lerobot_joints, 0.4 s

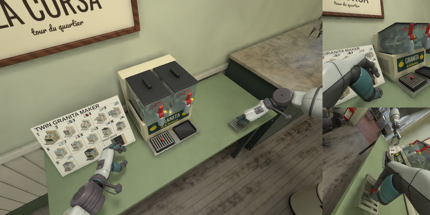R joints 39 84 -35 100 124 -42 -104, 593 -503 63, 37 -1 -93, 11 99 3, 0, tips 21 43 153, 25 71 156, 9 54 83. L joints 80 69 -77 114 21 -14 80, 707 209 138, 25 -53 -81, -91 16 -38, 36, tips 22 -29 154, 34 -86 154, 9 -86 155. Torso joints 434. Base. Camera 323 198 869, 58 -31 -75, -50 -87 -2
{"right_j1.pos": 38.5, "right_j2.pos": 83.5, "right_j3.pos": -35.2, "right_j4.pos": 99.6, "right_j5.pos": 124.4, "right_j6.pos": -42.5, "right_j7.pos": -104.0, "right_grip.pos": 0, "right_thumb_x.pos": 21.1, "right_thumb_y.pos": 42.8, "right_thumb_z.pos": 153.2, "right_index_x.pos": 25.1, "right_index_y.pos": 71.0, "right_index_z.pos": 155.7, "right_middle_x.pos": 8.7, "right_middle_y.pos": 54.2, "right_middle_z.pos": 82.6, "left_j1.pos": 79.6, "left_j2.pos": 68.9, "left_j3.pos": -77.4, "left_j4.pos": 113.8, "left_j5.pos": 21.5, "left_j6.pos": -14.4, "left_j7.pos": 79.6, "left_grip.pos": 31, "left_thumb_x.pos": 21.8, "left_thumb_y.pos": -29.2, "left_thumb_z.pos": 153.5, "left_index_x.pos": 34.1, "left_index_y.pos": -85.6, "left_index_z.pos": 154.3, "left_middle_x.pos": 8.8, "left_middle_y.pos": -86.1, "left_middle_z.pos": 154.6, "t1.pos": 434.3, "forward.pos": 0.0, "left.pos": 0.0, "turn_left.pos": 0.0}

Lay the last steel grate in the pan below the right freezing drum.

{"right_j1.pos": 38.7, "right_j2.pos": 85.0, "right_j3.pos": -34.5, "right_j4.pos": 100.7, "right_j5.pos": 125.2, "right_j6.pos": -42.9, "right_j7.pos": -103.2, "right_grip.pos": 0, "right_thumb_x.pos": 23.6, "right_thumb_y.pos": 60.4, "right_thumb_z.pos": 147.8, "right_index_x.pos": 27.5, "right_index_y.pos": 52.3, "right_index_z.pos": 149.0, "right_middle_x.pos": 8.7, "right_middle_y.pos": 55.3, "right_middle_z.pos": 78.8, "left_j1.pos": 79.6, "left_j2.pos": 68.9, "left_j3.pos": -77.4, "left_j4.pos": 113.8, "left_j5.pos": 21.5, "left_j6.pos": -14.5, "left_j7.pos": 79.6, "left_grip.pos": 31, "left_thumb_x.pos": 21.7, "left_thumb_y.pos": -28.6, "left_thumb_z.pos": 153.6, "left_index_x.pos": 34.1, "left_index_y.pos": -85.6, "left_index_z.pos": 154.3, "left_middle_x.pos": 8.8, "left_middle_y.pos": -85.8, "left_middle_z.pos": 154.5, "t1.pos": 434.4, "forward.pos": 0.0, "left.pos": 0.1, "turn_left.pos": 0.0}
